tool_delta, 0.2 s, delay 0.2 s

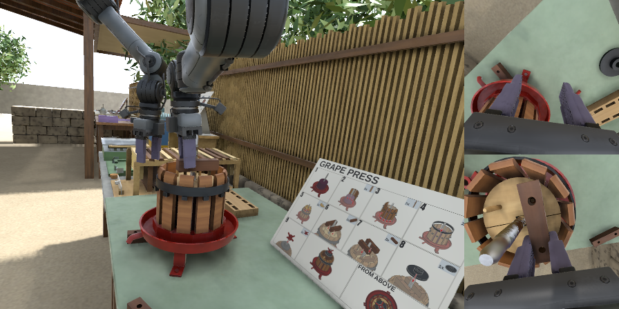R -100 146 657, 9 100 4, 45 0 -89, 25. L -254 184 841, 0 100 0, 38 0 93, 60. Base. Camera 396, 2 18 98, 100 -9 0

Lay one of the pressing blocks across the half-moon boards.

R499500511500500500488 L500500500
